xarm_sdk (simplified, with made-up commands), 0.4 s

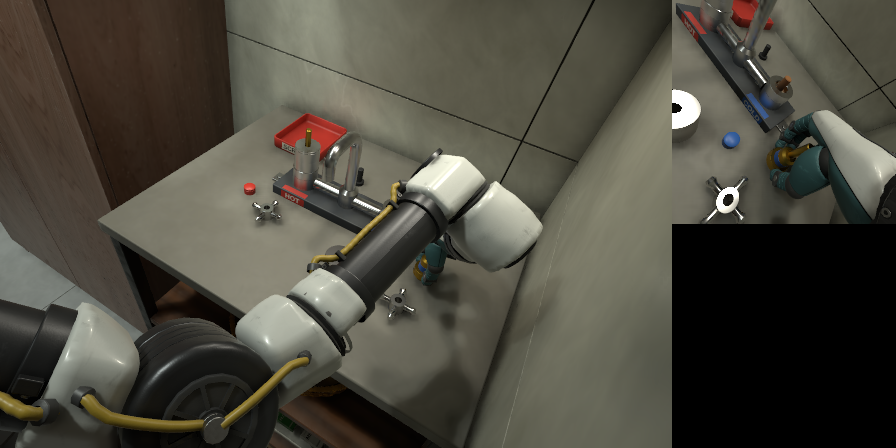R 517 -544 28, 0 0 -100, 96 29 0, 26, tips 14 26 124, 23 68 126, 6 67 126, -10 43 56, -22 42 51. Base. Camera 73 -540 500, 68 23 -70, 43 -90 11
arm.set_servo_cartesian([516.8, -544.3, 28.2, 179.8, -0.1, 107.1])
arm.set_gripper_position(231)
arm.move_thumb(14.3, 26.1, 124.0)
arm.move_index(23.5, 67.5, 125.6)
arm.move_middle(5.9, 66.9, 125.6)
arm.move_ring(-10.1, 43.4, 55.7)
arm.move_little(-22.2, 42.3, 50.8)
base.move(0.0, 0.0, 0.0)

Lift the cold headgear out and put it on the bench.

arm.set_servo_cartesian([518.1, -543.9, 23.2, 179.8, -0.1, 108.6])
arm.set_gripper_position(297)
arm.move_thumb(14.1, 21.4, 124.2)
arm.move_index(23.7, 71.9, 125.4)
arm.move_middle(5.9, 71.4, 125.4)
arm.move_ring(-9.9, 43.7, 55.3)
arm.move_little(-21.7, 41.9, 51.1)
base.move(0.1, 0.0, 0.0)
